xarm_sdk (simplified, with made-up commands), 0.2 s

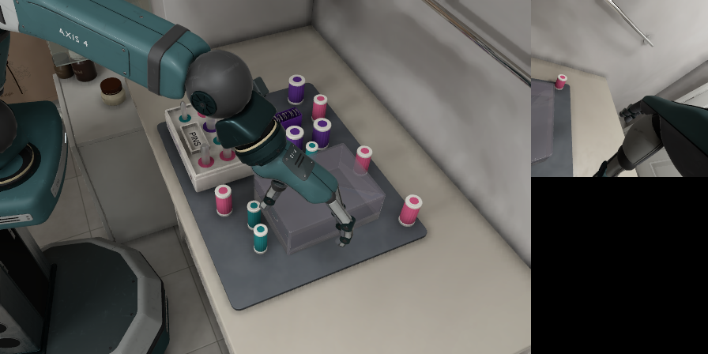R 586 -339 220, 0 0 -100, 83 -56 0, 96, tips 15 -12 123, 21 106 124, 4 106 125. Base. Camera 460 -725 773, 12 64 -76, 99 -17 1
arm.set_servo_cartesian([586.3, -338.9, 219.8, -179.8, 0.1, 55.7])
arm.set_gripper_position(850)
arm.move_thumb(15.0, -12.0, 123.1)
arm.move_index(21.2, 105.6, 124.3)
arm.move_middle(4.0, 106.3, 125.3)
base.move(0.0, 0.0, 0.0)

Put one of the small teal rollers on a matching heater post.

arm.set_servo_cartesian([583.4, -338.9, 222.0, -180.0, 0.0, 55.6])
base.move(-29.5, 0.0, 0.0)
